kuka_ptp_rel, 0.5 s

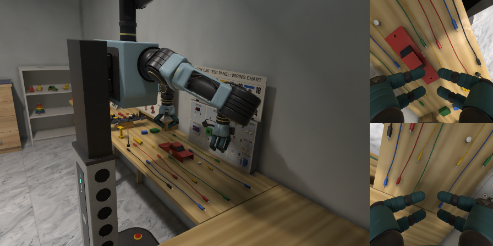R joints 44 69 -69 126 65 -82 29, 349 -249 153, -2 0 -100, 89 45 -2, 18, tips 19 -17 109, 19 17 109, -19 18 109, -19 -17 109. L joints 44 46 -75 128 55 -94 43, 312 124 150, -2 1 -100, -83 56 2, 19, tips 19 17 109, 19 -17 109, -19 -17 109, -19 17 109. Torso joints 757. Base. Camera -351 -918 593, 57 76 -31, 81 -59 5

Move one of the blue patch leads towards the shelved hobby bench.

R: PTP_REL {A1 0.54, A2 -5.89, A3 2.31, A4 -14.88, A5 0.57, A6 1.09, A7 7.32}
R: GRIP(17.8)
L: PTP_REL {A1 -0.67, A2 -21.55, A3 0.37, A4 -23.48, A5 -5.86, A6 0.12, A7 15.66}
L: GRIP(18.0)
